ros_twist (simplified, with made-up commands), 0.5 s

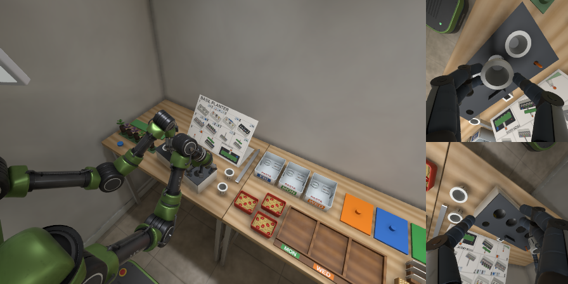R 620 -174 206, 10 17 -98, -63 77 7, 73, tips 0 -46 146, 12 45 147, -12 44 147. L 705 78 166, -1 0 -100, 86 52 -1, 47, tips 0 33 145, 12 -31 147, -12 -30 147. Base. Camera 163 -526 976, 60 38 -71, 55 -83 2

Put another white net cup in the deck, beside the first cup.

right_twist: {linear: {x: 0.000, y: 0.001, z: 0.000}, angular: {x: 0.00, y: 0.00, z: 0.00}}
right_gripper: {position: 0.074}
right_thumb: {thumb_x: 0.000, thumb_y: 0.000, thumb_z: 0.000}
right_index: {index_x: 0.000, index_y: 0.000, index_z: 0.000}
right_middle: {middle_x: 0.000, middle_y: 0.000, middle_z: 0.000}
left_twist: {linear: {x: 0.000, y: 0.000, z: -0.001}, angular: {x: -0.01, y: 0.01, z: -0.01}}
left_gripper: {position: 0.032}
left_thumb: {thumb_x: 0.000, thumb_y: 0.000, thumb_z: 0.000}
left_index: {index_x: 0.000, index_y: 0.000, index_z: 0.000}
left_middle: {middle_x: 0.000, middle_y: 0.000, middle_z: 0.000}
cmd_vel: {linear: {x: 0.000, y: 0.000}, angular: {z: 0.000}}
